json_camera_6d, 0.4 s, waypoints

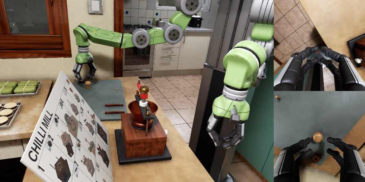R -296 -78 1136, -5 91 41, -75 24 -61, 42, tips 18 -29 146, 18 29 146, -18 29 146, -18 -29 146. L 257 150 599, -4 91 42, -94 -18 29, 4, tips 18 10 147, 18 -10 147, -18 -10 147, -18 10 147. Base. Camera 490, 5 -91 -42
{"right": {"position": [-0.296, -0.078, 1.136], "rotation": [0.658, 0.339, -0.673, -0.752, 0.241, -0.614], "gripper": 0.042, "thumb": [0.018, -0.029, 0.146], "index": [0.018, 0.029, 0.146], "middle": [-0.018, 0.029, 0.146], "ring": [-0.018, -0.029, 0.146]}, "left": {"position": [0.257, 0.150, 0.599], "rotation": [-0.332, 0.381, -0.863, -0.942, -0.175, 0.285], "gripper": 0.004, "thumb": [0.018, 0.010, 0.147], "index": [0.018, -0.010, 0.147], "middle": [-0.018, -0.010, 0.147], "ring": [-0.018, 0.010, 0.147]}, "base": [0.000, 0.000, 0.000]}

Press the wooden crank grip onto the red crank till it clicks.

{"right": {"position": [-0.295, -0.060, 1.148], "rotation": [0.658, 0.339, -0.673, -0.752, 0.242, -0.613], "gripper": 0.042, "thumb": [0.018, -0.028, 0.146], "index": [0.018, 0.030, 0.147], "middle": [-0.018, 0.030, 0.146], "ring": [-0.018, -0.029, 0.147]}, "left": {"position": [0.257, 0.150, 0.600], "rotation": [-0.332, 0.382, -0.863, -0.942, -0.175, 0.285], "gripper": 0.004, "thumb": [0.018, 0.010, 0.147], "index": [0.018, -0.010, 0.147], "middle": [-0.018, -0.010, 0.147], "ring": [-0.018, 0.010, 0.147]}, "base": [0.000, 0.000, 0.000]}
